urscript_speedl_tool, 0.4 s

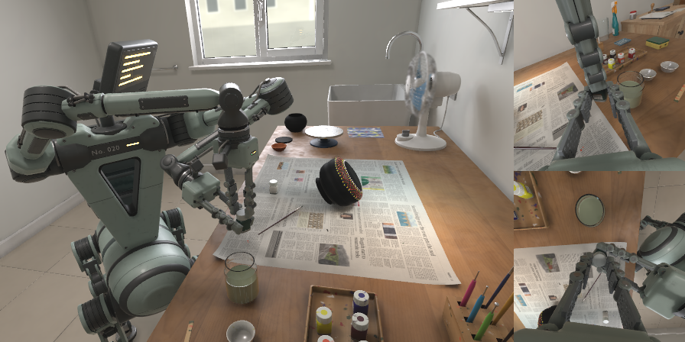R -57 359 607, 0 100 0, -87 0 50, 26. L -63 401 612, 73 35 -60, -63 0 -77, 28. Camera 1283, -3 41 91, 100 6 0

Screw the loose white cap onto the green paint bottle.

speedl(in_tool([0.000, -0.002, 0.000, 0.01, 0.00, 1.52]), a=5) # right
rq_move(219) # right
speedl(in_tool([0.000, 0.000, 0.000, 0.00, 0.00, 0.00]), a=5) # left
rq_move(225) # left
